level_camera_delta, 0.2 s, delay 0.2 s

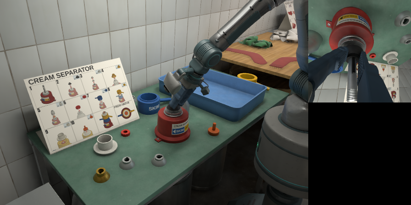R 80 485 887, -43 89 15, -68 -21 -71, 28. Base. Camera 637, 0 47 88, 100 0 0

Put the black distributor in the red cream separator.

R501507500500500500490 B500500500
